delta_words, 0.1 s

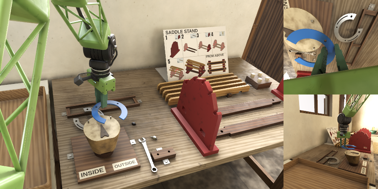R -117 548 695, -1 100 0, -68 -1 74, 23. Base. Camera 692, 4 57 82, 100 -7 0

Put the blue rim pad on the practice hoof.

R left 17 down 7 near 38 cw 1 tipright 1 close 23 B500500500
